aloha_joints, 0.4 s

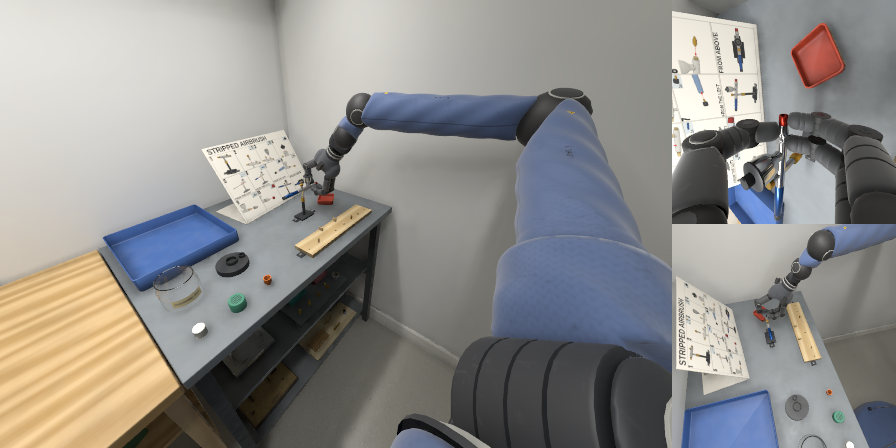R joints 130 63 -124 104 -54 3 -66, 878 -452 108, 57 18 -80, -76 -25 -60, 6, tips 0 -16 158, 15 13 159, -15 13 159. Torso joints 450. Base. Camera 129 -58 467, 70 -47 -54, -56 -83 0
[2.264, 1.106, -2.159, 1.814, -0.940, 0.045, -1.155, 0.04, 0.000, -0.016, 0.158, 0.015, 0.013, 0.159, -0.015, 0.013, 0.159, 0.450, 0.000, 0.000, 0.000]

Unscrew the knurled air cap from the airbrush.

[2.191, 1.277, -2.127, 1.949, -0.648, -0.153, -1.249, 0.00, 0.000, -0.003, 0.151, 0.015, 0.003, 0.154, -0.015, 0.002, 0.153, 0.450, 0.000, 0.000, -0.001]
